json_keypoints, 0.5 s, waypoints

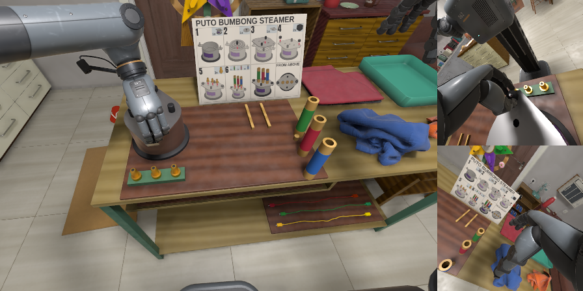R 494 -381 1162, 0 0 -100, 100 0 0, 96, tips 17 -13 122, 29 106 123, 6 107 125, -18 107 121. L 498 151 946, 1 1 -100, 89 46 1, 19, tips 17 -34 123, 26 -70 124, 6 -70 124, -14 -64 121. Camera 127 -4 1327, 64 -4 -77, -6 -100 0
{"right": {"points": [494.5, -381.1, 1282.1, 436.5, -381.0, 1162.1, 552.5, -381.1, 1162.1], "thumb": [16.8, -12.7, 121.9], "index": [29.1, 106.0, 123.5], "middle": [5.6, 107.0, 124.6], "ring": [-18.0, 106.8, 121.1]}, "left": {"points": [497.2, 150.2, 1066.2, 515.2, 160.0, 946.4, 480.6, 141.9, 946.1], "thumb": [16.7, -34.0, 122.5], "index": [25.6, -69.5, 124.5], "middle": [5.6, -69.6, 124.4], "ring": [-14.1, -64.1, 121.2]}}

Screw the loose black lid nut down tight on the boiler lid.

{"right": {"points": [494.4, -381.7, 1281.9, 436.4, -381.6, 1161.9, 552.4, -381.7, 1161.9]}, "left": {"points": [498.4, 148.9, 1065.9, 510.1, 151.1, 945.9, 487.3, 147.5, 945.9], "thumb": [22.0, -66.7, 106.3], "index": [23.7, -48.1, 117.7], "middle": [5.6, -57.3, 120.1], "ring": [-14.2, -64.0, 121.3]}}
